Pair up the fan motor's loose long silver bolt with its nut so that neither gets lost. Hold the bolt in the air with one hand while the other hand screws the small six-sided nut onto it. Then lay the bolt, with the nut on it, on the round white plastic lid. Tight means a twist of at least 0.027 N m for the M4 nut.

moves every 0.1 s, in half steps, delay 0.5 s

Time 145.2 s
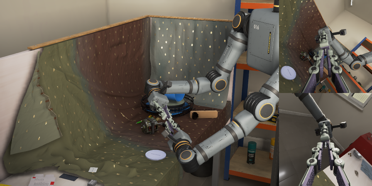C518 R525653646525525406429439465013e590637721 L528656633476476594553416492006e607625601

R502496501464464638500 L504496501537536363500
R502498501464464638500 L504496501537536363500
R502498501466464636500 L504496501536536362500
R503498500464464638500 L504496501536536362500
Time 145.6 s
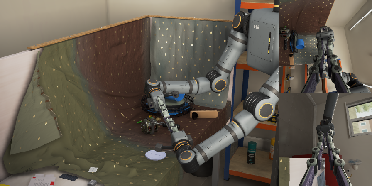C518 R525653646525525406500403474013e590637721 L528656633476475594477408470006e608625601

R503498500464464638500 L504498501536536362500
R503498500464464638500 L503496500536534365500
R503498500466464636500 L503496500536534365500
R503498500466464636500 L503496500536536365500
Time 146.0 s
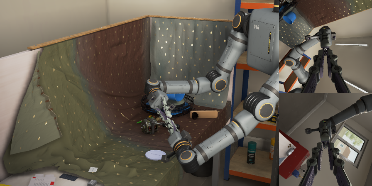C518 R525652646524525406572430500013e590637721 L528656633476475594415459467006e607625601

R503498500464464638500 L504498501537536363500
R503498500464464638500 L504496501536536362500
R502498501464464638500 L504496501536536362500
R502498501466466629487 L504496501534534371500
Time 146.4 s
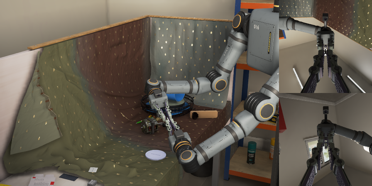C518 R525653646524525406597502525013e590637721 L528656633475475594408536485006e608626601

R502498501475474595500 L504496501525524408500
L503498500513514449500
hold
R503498500 L503496500
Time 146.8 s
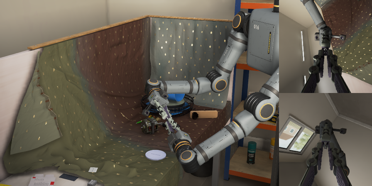C518 R525653646524525406560572534013e590637721 L528656633475476594460591513006e609626601

R503498500499500502500 L504496501501500498500
hold
hold
hold
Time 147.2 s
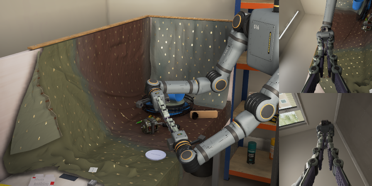C518 R525653646524525406512595528007e590637721 L528656633475476594510596527006e608626601

hold
hold
R503498500511512458500 L504496501489488542500
R503496500523522413500 L504496501477478587500
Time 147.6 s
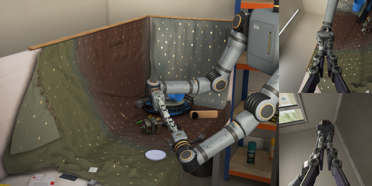C518 R525653646524524406511596528006e590637721 L528656633475476594512595528006e608626601

R503498500532532380500 L504496501468468620500
R503498500536534368500 L504496501464466632500
R503498500536536365500 L503496500464464635500
R503498500534536364500 L504496501464464635500
R503498500534538364500 L504496501466464636500
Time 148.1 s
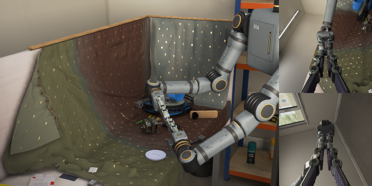C518 R525653646524524406529590531006e590637722 L528656633475475594493597524006e608626601

R503498500536536362500 L504496501464464638500
R503498500537536363500 L504498501464464638500
R503498500537536363500 L504496501463464637500
R501498498536536365500 L504496501463464637500
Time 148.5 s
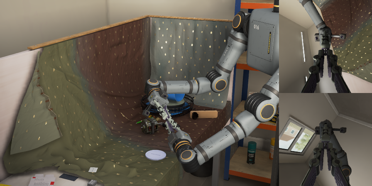C518 R525653646524525406587538532006e590637721 L528656633475476594426567498006e609626601

R503498500534536364500 L504496501463464637500
R503498500534538364500 L504496501463466637500
R502498501536538362500 L504496501463466637500
R500498500537536363500 L504496501463466637500
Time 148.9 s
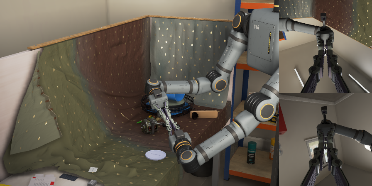C518 R525653646524526406591460513006e590637721 L528656633475475593404494473006e608626601

R500498500536536362500 L504496501466464636500
R501498498537536363500 L504496501466464636500
R503498500537538363500 L504496501466464636500
R503498500536538365500 L507496501463464637500
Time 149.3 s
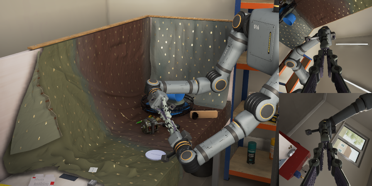C518 R525653646524525406537408485006e590637721 L528656633475475594443425465006e608626601

R503498500534538364500 L506496502463464637500
R503500500534536364500 L504496501463464637500
R502498501536536362500 L504496501464464638500
R500498500537536363500 L504496501464464638500
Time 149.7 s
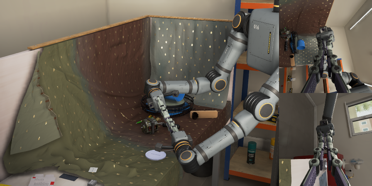C518 R525652645525525407459415466006e589637721 L528656633475475594519404479006e607625601

R502498501537536363500 L504496501463464637500
R503498500537536363500 L504496501463464637500
R503498500536538365500 L504496501463464637500
R503498500536538365500 L504496501464464638500
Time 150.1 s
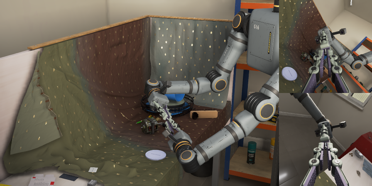C518 R525652645525524406408477469006e590637721 L528656633475475594582444507006e608625601

R503498500534536371510 L503496500466466629500
R503500500525526405507 L503496500476476594500
hold
R503498500 L504496501495494519500
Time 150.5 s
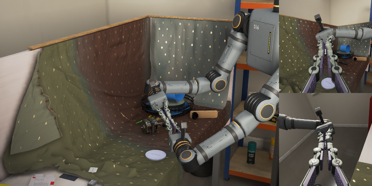C518 R525652646525524406416553492006e590637721 L528656633475476594594520529006e608626601

L504498501
R503496500501500498500
hold
hold
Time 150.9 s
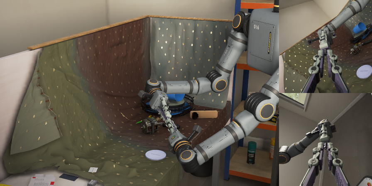C518 R525653645524524406460591513013e590637721 L528656633476475594561571535006e608625601

hold
R502498501
hold
hold
